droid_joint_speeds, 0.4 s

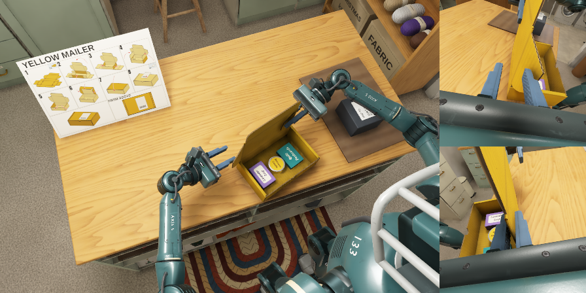R joints 45 39 -41 84 -62 71 -72, 502 -102 160, -3 93 -36, 100 5 4, 9. L joints 56 48 -60 85 -46 60 -78, 512 116 164, 3 -94 -34, -100 -3 -2, 33. Torso joints 443. Base. Camera 209 344 1139, 32 -21 -92, -55 -84 0

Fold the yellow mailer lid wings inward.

[0.00, 0.00, 0.00, 0.00, 0.00, 0.00, 0.00, 1.00, -0.03, -0.01, -0.05, 0.22, -0.09, -0.20, 0.14, 0.69, 0.000, 0.000, 0.000, 0.000]
